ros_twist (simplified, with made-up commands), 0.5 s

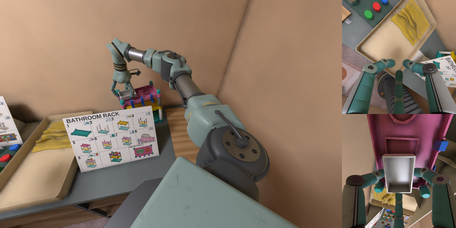R 634 -412 273, 13 5 -99, -58 81 -4, 65, tips 0 -41 146, 38 19 146, -33 19 146. L 722 171 313, 28 -37 -89, 44 -77 46, 21, tips 0 19 146, 16 -9 147, -16 -9 147. Base. Head -56 43. Camera 75 -70 673, 41 -60 -69, -83 -56 0

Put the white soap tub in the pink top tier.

right_twist: {linear: {x: -0.020, y: -0.040, z: 0.000}, angular: {x: -0.02, y: 0.04, z: -0.07}}
right_gripper: {position: 0.050}
right_thumb: {thumb_x: 0.000, thumb_y: 0.000, thumb_z: 0.000}
right_index: {index_x: 0.000, index_y: 0.000, index_z: 0.000}
right_middle: {middle_x: 0.000, middle_y: 0.000, middle_z: 0.000}
left_twist: {linear: {x: 0.000, y: 0.000, z: 0.000}, angular: {x: 0.00, y: 0.00, z: 0.00}}
left_gripper: {position: 0.022}
left_thumb: {thumb_x: 0.000, thumb_y: 0.000, thumb_z: 0.000}
left_index: {index_x: 0.000, index_y: 0.000, index_z: 0.000}
left_middle: {middle_x: 0.000, middle_y: 0.000, middle_z: 0.000}
cmd_vel: {linear: {x: 0.000, y: 0.000}, angular: {z: 0.000}}
head: {pan: 0.00, tilt: 0.00}
